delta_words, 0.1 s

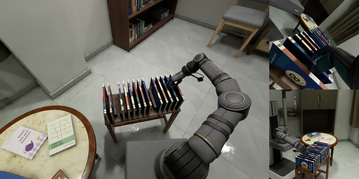R 235 630 494, -10 99 -2, -97 -10 -20, 19, tips 12 24 105, 20 55 105, 5 55 105. Base. Camera 1234, 0 80 60, 100 0 0

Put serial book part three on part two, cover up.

R down 5 open 1t500500500m500500500 B500500500
